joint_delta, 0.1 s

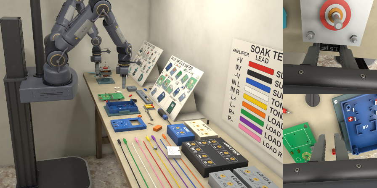R joints -4 40 6 110 -38 41 52, 434 -148 115, 0 0 -100, -21 -98 0, 16. L joints 21 29 -1 123 -45 27 18, 348 323 82, 0 1 -100, 1 -100 -1, 35. Torso joints 575. Base. Camera 44 -1729 646, 28 90 -34, 96 -29 3

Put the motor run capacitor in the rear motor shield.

L465500454527439439558465 B500500500
